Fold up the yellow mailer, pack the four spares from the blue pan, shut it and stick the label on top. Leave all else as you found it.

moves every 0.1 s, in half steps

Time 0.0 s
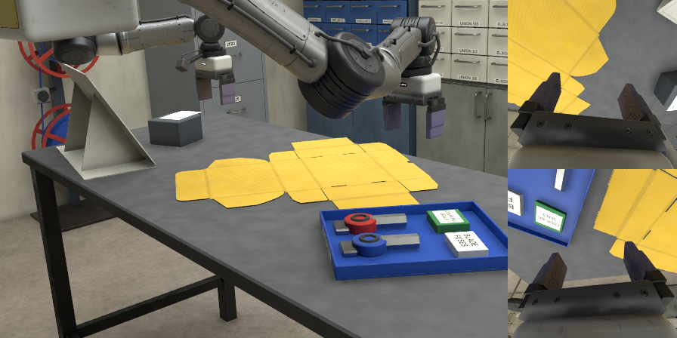C516 R570581570500600500441500581094e528540500 L468578669500600500440500580094e388532657

R500500500500500500460 L500500500500500500460
R493500525505492496460 L529502500503496497460
R481500564510478493460 L574504497510488491460
R475500595516468489500 L610504498515482485500
R475498601517466487460 L616504500516480485500
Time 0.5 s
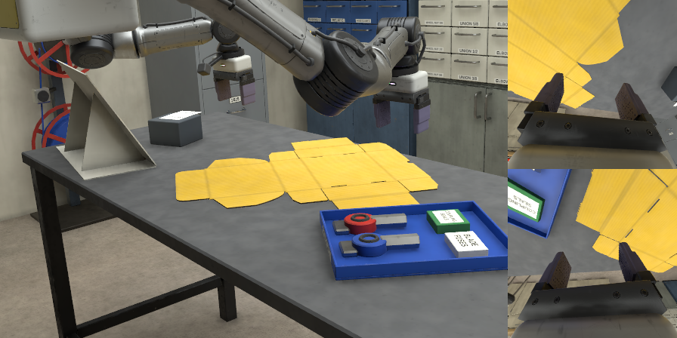C516 R567581584505600509429498570075e527540506 L484579669506600507433499574081e398535654

R470498600519466486460 L614504498516480485460
R468500599519466486460 L613506497516480485460
R470498600517466487460 L616506498516480485460
R470498600517464487500 L616504498516480485462
R470498600518466489500 L616502498516480483500
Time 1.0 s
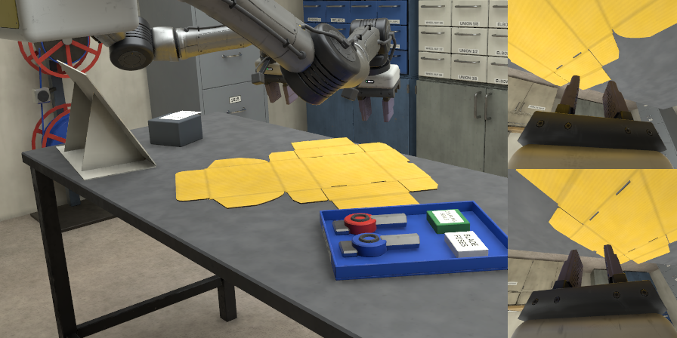C516 R559581610511596527410498544033e522538520 L514580668516596523421499561036e423536646

R470498598518466489500 L614504498516480483500
R477498573514474490500 L585504498513486488500
R489498534 L541500499
L506500500504498499500
L498500501
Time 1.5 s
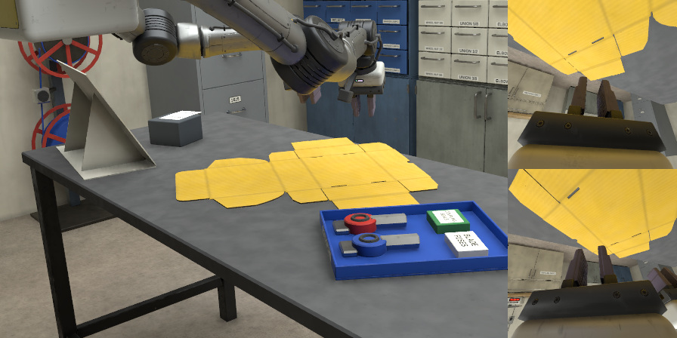C516 R555581622512593535405500530021e519536530 L528581668520593532416499554020e439533638

hold
hold
R500502500 L500502500
R500510500e503508497 L500510500e499506504
R500522500e503520497 L500522500e499518504
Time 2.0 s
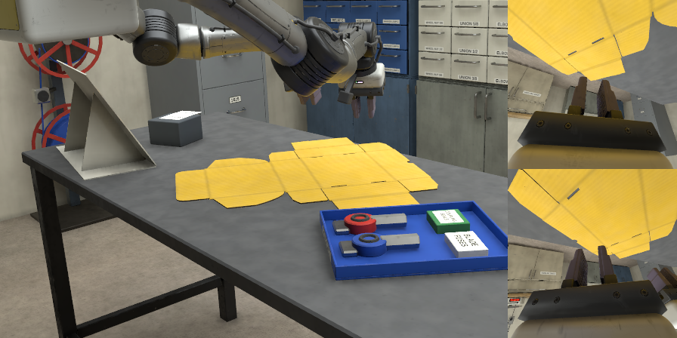C516 R555582622512593535405500531021e519536529 L528582668520593532416500554020e439533638

R500536500e501536498 L498536501e499534502
R500548500e498544501 L499548498e499544498
R500558500e496550501 L500560500e501550496
R500554500e498550499 L500556500e501550496
R500546500e499546498 L500546500e498548501
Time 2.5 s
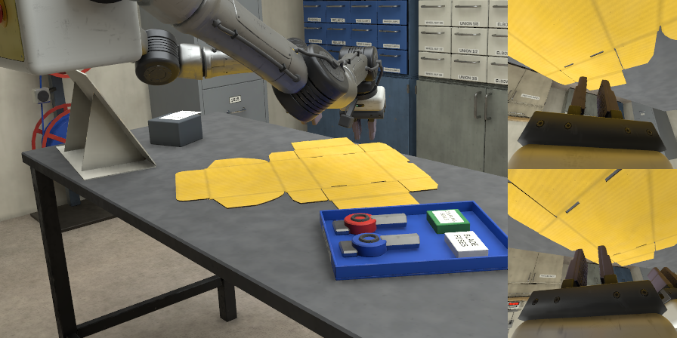C516 R555595622512593535405500531021e519547530 L528595668520593532416499554020e439544638

R500544500e501546498 L500542500e498546501
R500546500e499546498 L500544500e500546500
R500546500e499546498 L500546500e500544500
R500544500e499544498 L500544500e500544500
R500544500e500544500 L500544500e500544500
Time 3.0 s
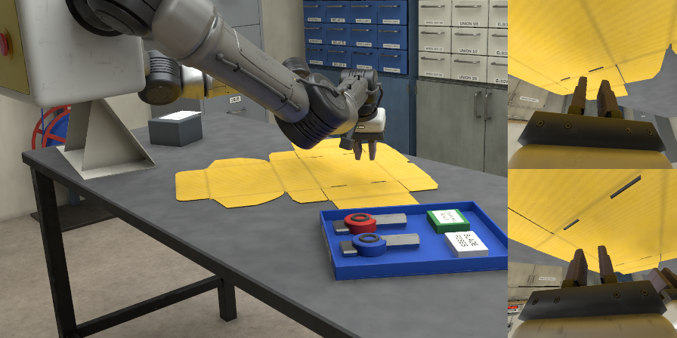C516 R555607622512593535405500531021e519559530 L528607668520593532416499554020e439556638

R500538500e501544498 L500540500e498542501
R500528500e503540497 L500528500e499538504
R500514500 L500512500
hold
hold
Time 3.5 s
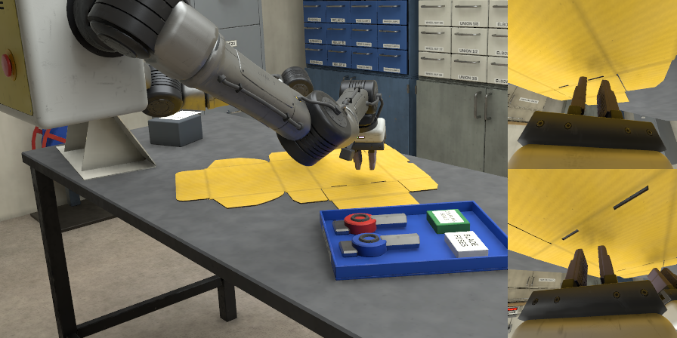C516 R555612622512593535405500531021e519567529 L528611668520593532416500554020e438564638

hold
hold
R500520500 L500522500
R501538502502498501500 L502540501
R501542502 L501544502
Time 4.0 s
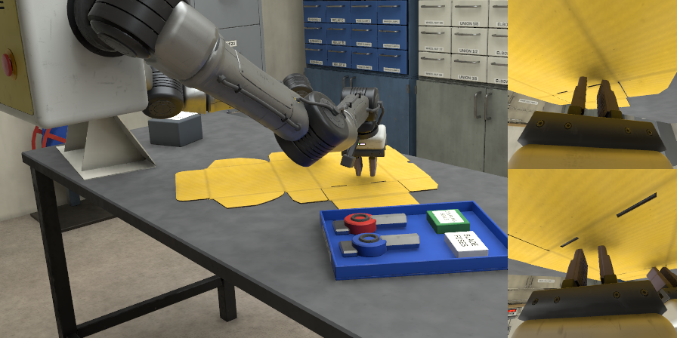C516 R555617622511593536405499530021e518567530 L528617668520593532416499554020e439564637

R500532500 L500532500499498498500
R500516500 L500518500
R500514500 L500514500
hold
hold
R494514500500502500500 L494514502500502500500
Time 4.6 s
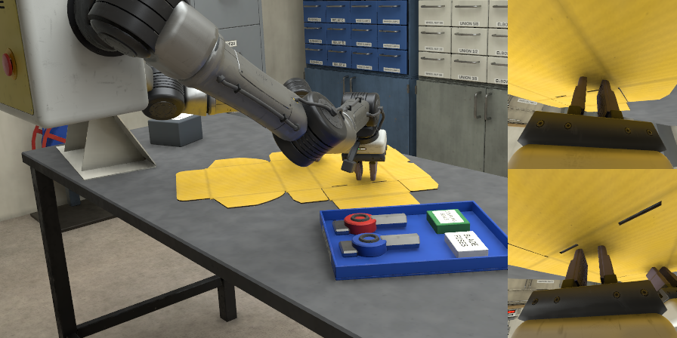C516 R555618622511593536405500530021e517567531 L528618668520593532416500554020e440565636

R485514500500504500500 L491514505500504500500
R471514502500508500500 L486514508500508500500
R459514501500512500500 L479514514500512500500
R451514502501514502500 L473514516500512500500
R452514499501514502500 L474514512500512500500
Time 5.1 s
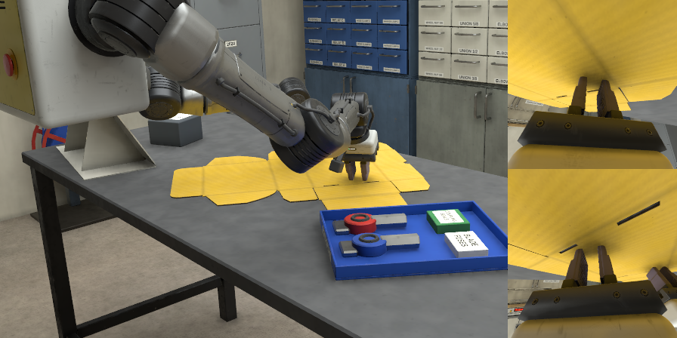C516 R550618623514593535407500537021e515570529 L526618671523593530420501560020e436565638

R455514496500514500500 L480514510500514500500
R455514496498516501500 L484514509501516502500
R455514496499518502500 L484514511501518502500
R453514495499518502500 L486514510500518500500
R453514495501520502500 L488514510500520500500
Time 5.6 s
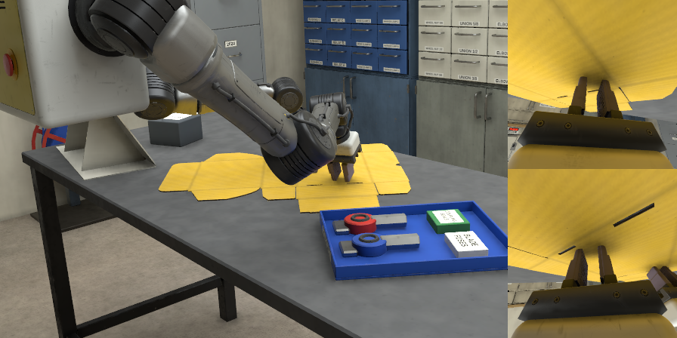C516 R541618623519592533413500550021e511575528 L524618674527593526429500571020e433565641

R454514492498522501500 L493514506500522500500
R455514490498524501500 L501514504500524500500
R459514487499526502500 L508514500500526500500
R466514485499524502500 L509514495500524500500
R475514486498518501500 L509514493500518500500
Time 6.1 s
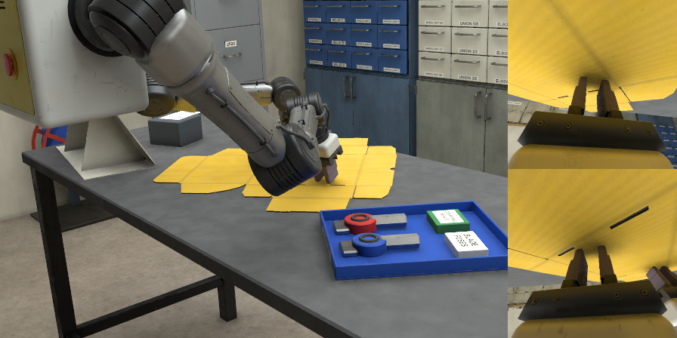C516 R532618622525592529425500566021e506580528 L526618675532593520445501584020e434564642

R484514488498510501500
hold
hold
R487514489499506502500 L498514494500506500500
R478516488499512502500 L502514493500512500500
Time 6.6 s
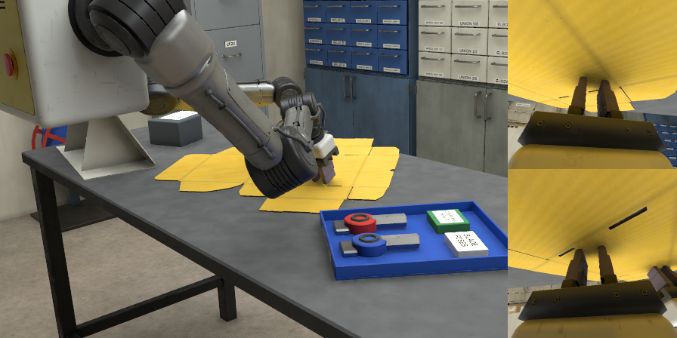C516 R530618622527592527430500571021e504580528 L527618675533593518451500587020e435563641

R468516482499520502500 L508514485500520500500
R462516476499526502500 L512514476500526500500
R459516466499528502500 L515514465500528500500
R462516461499528502500e480522481 L517514458500528500500
R461516465499528502500e479520485 L515514458500528500500
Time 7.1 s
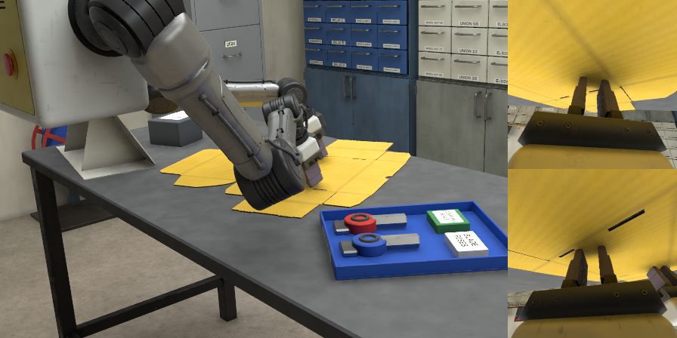C516 R522618616532592521447499585021e499585525 L532618669536593511472500596020e438562640

R458516470499528502500 L510514462498528501500
R454516476499528502500 L504514463498526501500
R450516479499528502500 L501514466500526500500
R449516481497526503500 L499514467500526500500
R449516483497524503500 L494514466498524501500
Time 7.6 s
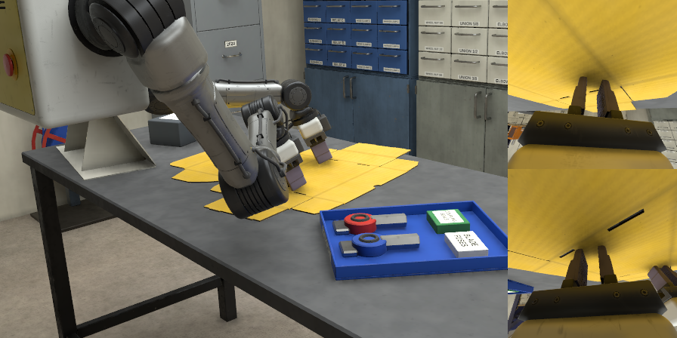C516 R513618613536592513469499595021e492589525 L534618661537593502495500600020e439563639

R448514484499522502500 L489512468498522501500
R448514484499520502500 L486512467499520498500
R448514484499520502500 L484512467500520500500e483508507
R450514485498520501500 L482512468498520501500e483506507
R450514485498520501500 L482512466498520501500
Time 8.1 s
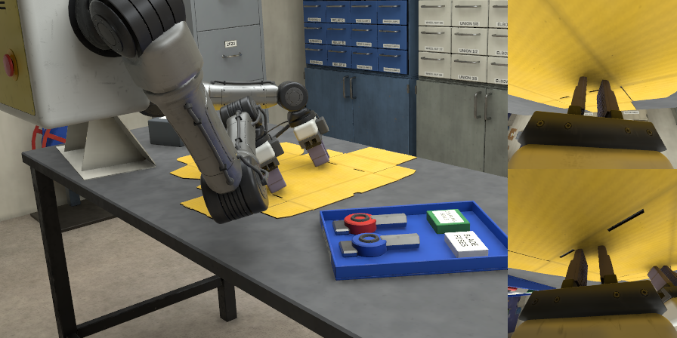C516 R502618611538592506487499599021e483591527 L532618655537593495513500599020e435564640

R448514484499520502500 L481512464500520500500
R448514484499520502500e471508502 L483512461500520500500
R448514486499520502500e482504503 L483512461498520501500
R450514485499522502500e490502503 L482512459498520501500
R450514485499522502500e493500504 L480512460498520501500
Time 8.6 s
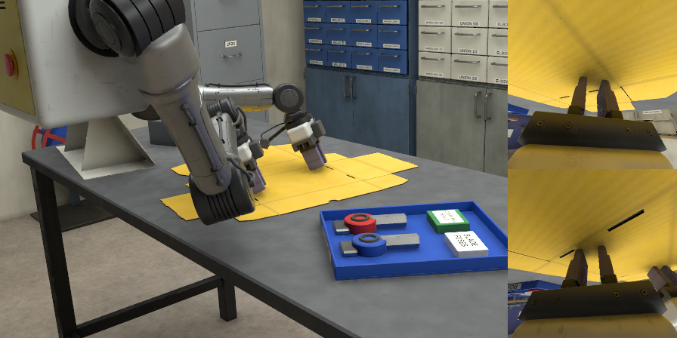C516 R491618608538593499505499600021e478592528 L529618646536593489531500595020e432566641

R457514487499518502500e495500504 L481512464500518500500
R466510489499512502512e497500503 L483508471500512500513
R482488488e501498504 L482484480499500502500
R501464487499500502500e513496501 L477458484495484504500
R538458481497484505500e542494486 L465454485492458509500
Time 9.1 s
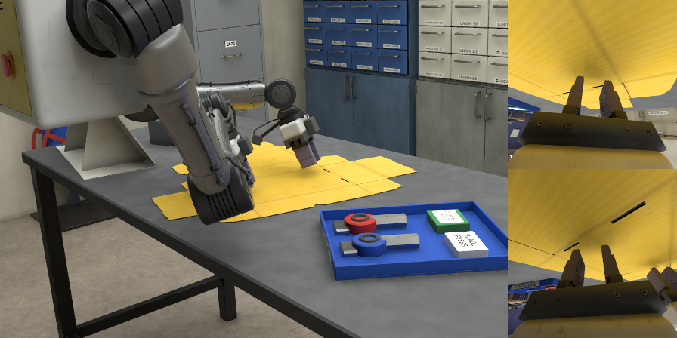C516 R487614606536593496511500599033e478591529 L524613640535593487529502596033e428567643

R575472472495466510500 L452472485491434511500
R594486458492456515500 L441486477489422513500
R595492454492454515500 L436492473487420514500
R594492458494454514500 L437494475488420516500
R594492465494454514500 L441496475490420515500
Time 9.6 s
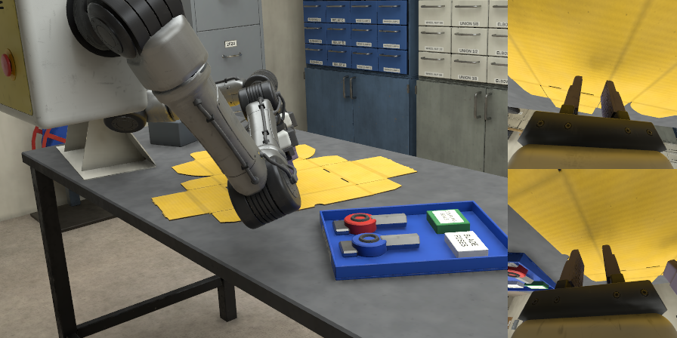C516 R511610596525597503472505596033e497590518 L509609635527596500461511591033e416573644

R590494472494454514500 L441500469490420515500
R583498484494454514500 L441504463487420514500
R569502509494456514500 L445508460487418514500
R560506535494456514500 L449510459488420516500
R547510561493454512500 L450514456490420515500e488538458
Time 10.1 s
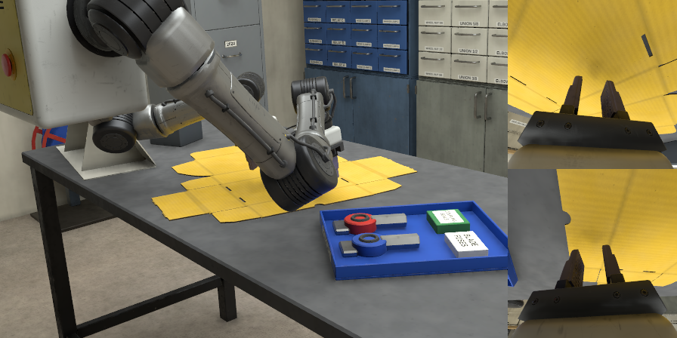C516 R530611598510599504435504576033e512582515 L494611625512599504409509541033e410582635

R537514579493454512500 L449516452490420515500e485538454
R528516590494456514500 L451516454489422513500e484528465
R524518591494458514500 L456514456489428513500e483510490
R514512565496472507500 L471508473493450510500e490500507
L487504489e495498506
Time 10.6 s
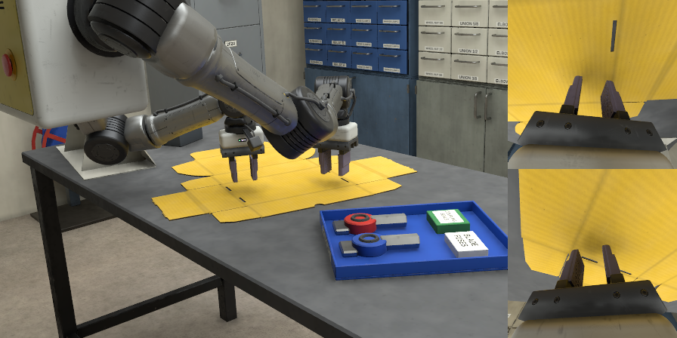C516 R536614617500600500414499551033e513566538 L484614615500600500401500484033e407588630

R499502502500498500500
hold
hold
hold
hold
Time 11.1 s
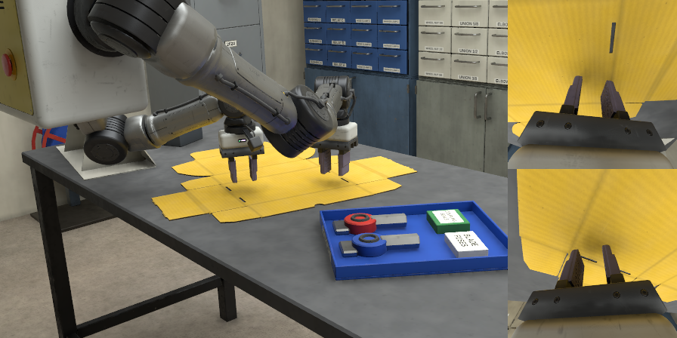C516 R536614617499600500414499551033e513565539 L484614615500600500401500484033e406588630

R499520498 L502518493500474500500e499498504
R499536498 L505534490500454500500e498506492
R500540500 L502538493500464500500e494510487
R498530499 L499532496
R496518495499506498500 L497518505502502499500
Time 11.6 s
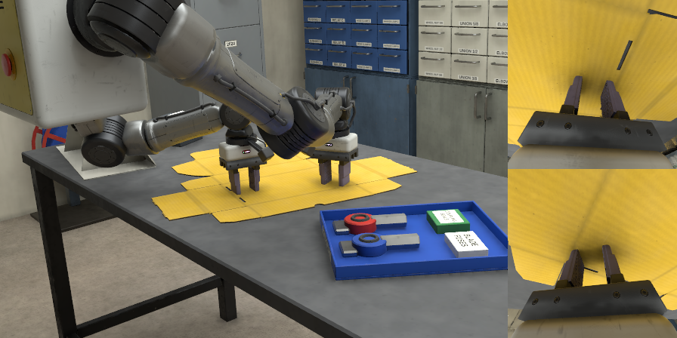C516 R536620617500600500414500551033e511566540 L485620613500600500407500463033e406589628

R493514490500512500500 L493510510500510500500
R485514477500520500500 L487512520500522500500
R476514467498528501500 L479512527500530500500
R471514463499534502500 L473512531500534500500
R469514463499534502500 L475512530500534500500
